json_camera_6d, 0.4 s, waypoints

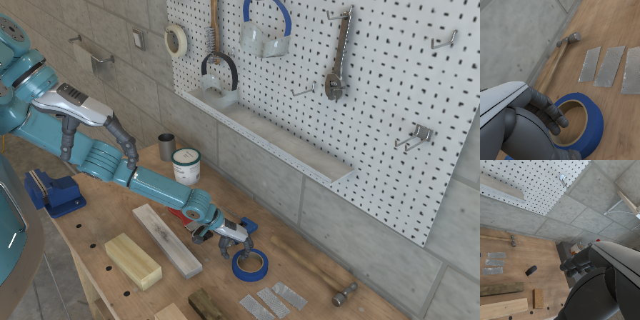R -240 -5 677, -1 82 57, 100 6 -7, 96, tips 15 -12 123, 21 106 124, 4 106 125. L -15 287 1202, -1 82 57, -100 4 -7, 33, tips 15 -23 125, 21 -71 125, 4 -70 125. Camera 980, 1 -82 -57
{"right": {"position": [-0.240, -0.005, 0.677], "rotation": [0.089, -0.568, 0.818, 0.996, 0.057, -0.068], "gripper": 0.096, "thumb": [0.015, -0.012, 0.123], "index": [0.021, 0.106, 0.124], "middle": [0.004, 0.106, 0.125]}, "left": {"position": [-0.015, 0.287, 1.202], "rotation": [0.085, 0.568, -0.819, -0.996, 0.043, -0.073], "gripper": 0.033, "thumb": [0.015, -0.023, 0.125], "index": [0.021, -0.071, 0.125], "middle": [0.004, -0.070, 0.125]}}

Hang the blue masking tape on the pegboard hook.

{"right": {"position": [-0.241, 0.026, 0.698], "rotation": [0.088, -0.567, 0.819, 0.996, 0.058, -0.067], "gripper": 0.096, "thumb": [0.015, -0.012, 0.123], "index": [0.021, 0.106, 0.124], "middle": [0.004, 0.106, 0.125]}, "left": {"position": [-0.016, 0.319, 1.224], "rotation": [0.085, 0.568, -0.818, -0.996, 0.041, -0.074], "gripper": 0.033, "thumb": [0.015, -0.023, 0.125], "index": [0.021, -0.070, 0.125], "middle": [0.004, -0.070, 0.125]}}
